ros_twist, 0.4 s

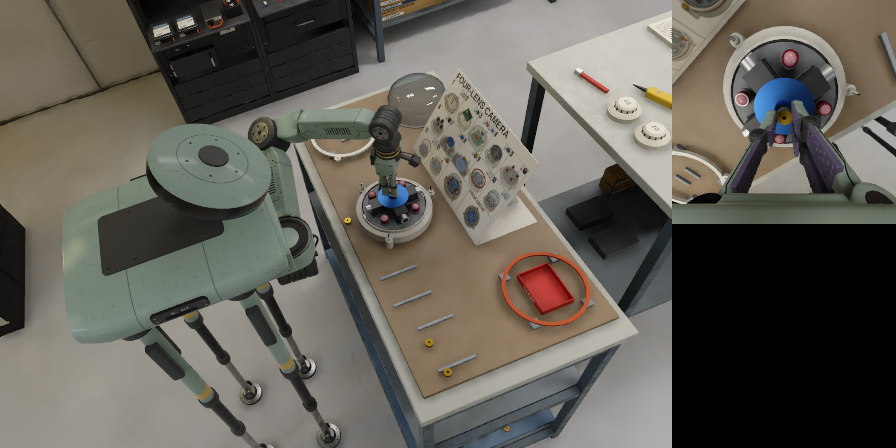R 554 122 131, 0 0 -100, -61 -79 -1, 18. Base. Camera 236 -816 1312, 9 60 -80, 93 -33 -14

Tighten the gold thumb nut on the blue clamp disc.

twist: {linear: {x: 0.001, y: 0.001, z: 0.000}, angular: {x: 0.00, y: 0.00, z: -0.26}}
gripper: {position: 0.009}
cmd_vel: {linear: {x: 0.000, y: 0.000}, angular: {z: 0.000}}
